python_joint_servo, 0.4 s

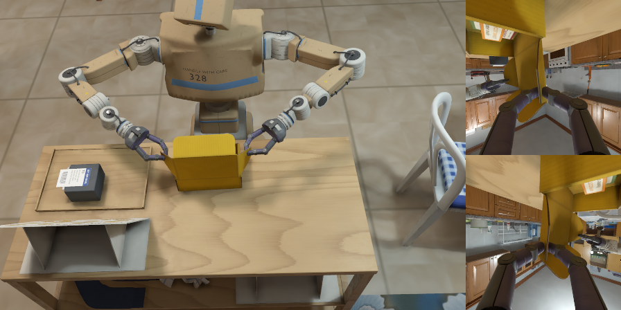R joints 88 62 -76 110 -24 8 -2, 524 -162 1023, 54 80 -26, -83 56 0, 0, tips 0 -5 144, 0 8 146. L joints 111 60 -107 117 -9 -2 7, 516 134 1025, 59 -77 -26, 80 61 0, 0, tips 0 4 144, 0 -9 146. Torso joints 370. Base. Camera 1354 117 2163, -59 -3 -81, 1 100 -4
right.servo_j([1.539, 1.089, -1.333, 1.921, -0.415, 0.148, -0.032])
right.gripper.move(0.000)
right.move_thumb(0.000, -0.005, 0.144)
right.move_index(0.000, 0.008, 0.146)
left.servo_j([1.933, 1.039, -1.867, 2.042, -0.163, -0.037, 0.119])
left.gripper.move(0.000)
left.move_thumb(0.000, 0.004, 0.144)
left.move_index(0.000, -0.009, 0.146)
torso.move(0.370)
base.move(0.000, 0.000, 0.000)

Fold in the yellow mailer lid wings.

right.servo_j([1.525, 1.082, -1.326, 2.194, -0.429, -0.269, 0.119])
right.move_thumb(0.000, 0.017, 0.130)
right.move_index(0.000, -0.030, 0.119)
left.servo_j([1.937, 0.963, -1.849, 2.269, -0.219, -0.481, 0.260])
left.move_thumb(0.000, -0.020, 0.130)
left.move_index(0.000, 0.030, 0.119)
